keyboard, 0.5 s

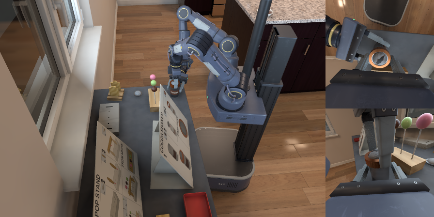R 76 1005 1232, -30 17 -94, -95 0 31, 68. L 78 962 1234, 0 100 -1, 10 -1 -100, 61. Base. Camera 1058, 0 69 72, 100 0 0

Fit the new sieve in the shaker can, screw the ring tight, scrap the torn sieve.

R> d1 w1 x25 L> x10
